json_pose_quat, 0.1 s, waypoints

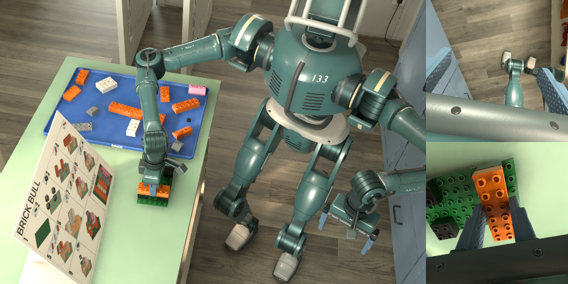R 510 -229 52, -1 -2 -100, 88 48 -2, 30. L 440 329 221, 0 0 -100, 0 -100 0, 110. Base. Camera 1268 391 1335, -59 -34 -74, -56 82 8
{"right": {"position": [0.510, -0.229, 0.052], "rotation": [0.002, 0.511, 0.860, -0.011], "gripper": 0.030}, "left": {"position": [0.440, 0.329, 0.221], "rotation": [0.000, 1.000, 0.001, 0.001], "gripper": 0.110}, "base": [0.000, 0.000, 0.000]}

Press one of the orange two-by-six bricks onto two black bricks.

{"right": {"position": [0.510, -0.229, 0.037], "rotation": [0.002, 0.512, 0.859, -0.010], "gripper": 0.000}, "left": {"position": [0.441, 0.329, 0.220], "rotation": [0.000, 1.000, 0.001, 0.000]}, "base": [0.000, 0.000, 0.001]}
